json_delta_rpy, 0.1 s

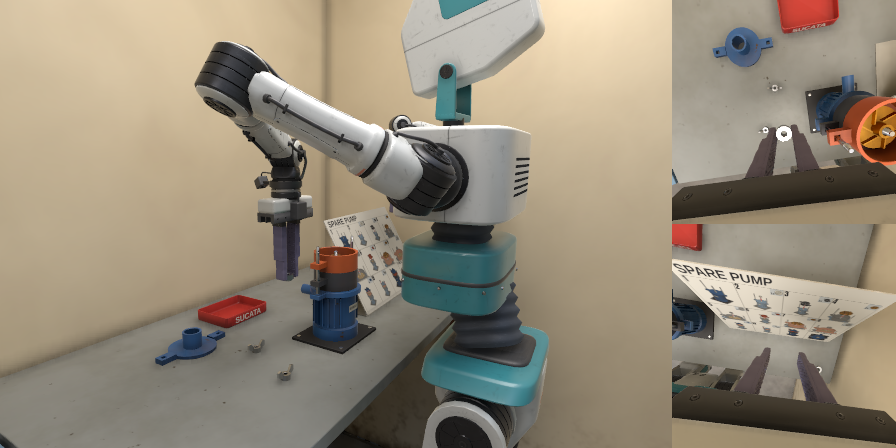R 352 -385 289, 0 0 -100, 0 -100 0, 50. L 374 160 201, 0 0 -100, -5 -100 0, 26. Base. Camera -190 880 457, 51 -84 -16, -85 -52 1

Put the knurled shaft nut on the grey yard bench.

{"left": {"position": {"x": 1.2, "y": 9.0, "z": -17.5}, "rotation": {"roll": -0.1, "pitch": -0.1, "yaw": -4.0}, "grip": 0.00}}
